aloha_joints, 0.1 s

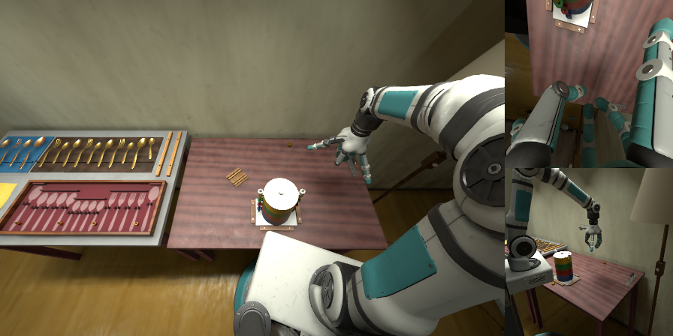R joints -4 7 117 0 56 25, 495 31 279, -1 0 -100, 93 -37 -1, 21, tips 0 -19 147, 111 -36 131, 11 15 146, -11 15 146, -113 -37 129. Torso joints 655. Base. Camera 8 210 847, 51 17 -84, 32 -95 0
[-0.065, 0.125, 2.045, 0.007, 0.984, 0.442, 0.14, 0.000, -0.019, 0.147, 0.111, -0.036, 0.131, 0.011, 0.015, 0.146, -0.011, 0.015, 0.146, -0.113, -0.037, 0.129, 0.655, 0.000, 0.000, 0.000]

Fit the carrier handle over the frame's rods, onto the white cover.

[-0.005, 0.233, 1.908, -0.001, 1.002, 0.544, 0.13, 0.000, -0.019, 0.147, 0.114, -0.037, 0.128, 0.011, 0.015, 0.146, -0.011, 0.014, 0.146, -0.113, -0.037, 0.129, 0.655, 0.000, 0.000, 0.000]
